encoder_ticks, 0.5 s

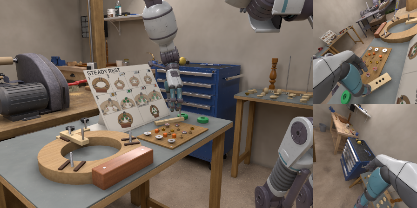R joints 113 22 -60 113 67 -115 78, 599 54 573, 0 0 -100, 100 0 0, 119, tips 21 -14 152, 30 130 154, 6 130 155. L joints -7 119 -33 127 -68 56 27, 206 533 92, 0 1 -100, 98 22 0, 46, tips 21 -25 153, 34 -91 154, 9 -91 154. Torso joints 517. Base. Camera -887 663 373, 97 -5 -24, -5 -100 0
3329,2293,1363,3332,2806,738,2936,119,21,-14,152,30,130,154,6,130,155,1969,3406,1670,3491,1273,2685,2358,46,21,-25,153,34,-91,154,9,-91,154,517,0,0,2048

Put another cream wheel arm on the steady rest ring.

3328,2294,1364,3333,2807,738,2936,119,21,-14,152,30,130,154,6,130,155,1936,3375,1720,3479,1274,2699,2395,46,21,-24,153,34,-91,154,9,-91,154,517,0,0,2048
